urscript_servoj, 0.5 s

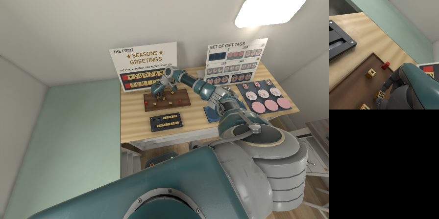R joints 40 34 -53 69 88 -66 -74, 534 -126 838, -1 -1 -100, 3 100 -1, 4, tips 15 32 124, 16 59 125, 6 43 73, -10 40 65, -21 39 58. Torso joints 820. Base. Head -20 64. Camera 112 -25 1520, 41 -15 -90, -34 -94 0
servoj([0.6994, 0.5992, -0.9216, 1.2044, 1.5296, -1.1576, -1.2973])
rq_move(244)
set_thumb([0.015, 0.032, 0.124])
set_index([0.016, 0.059, 0.125])
set_middle([0.006, 0.043, 0.073])
set_ring([-0.010, 0.040, 0.065])
set_little([-0.021, 0.039, 0.058])
set_torso([0.820])
set_base([0.000, 0.000, 0.0000])
set_head([-0.3498, 1.1175])

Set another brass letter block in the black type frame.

servoj([0.7273, 0.6336, -0.9991, 1.3887, 1.5702, -1.3297, -1.4322])
rq_move(255)
set_thumb([0.016, 0.044, 0.121])
set_index([0.018, 0.049, 0.122])
set_middle([0.006, 0.044, 0.067])
set_ring([-0.010, 0.040, 0.060])
set_little([-0.021, 0.040, 0.055])
set_torso([0.821])
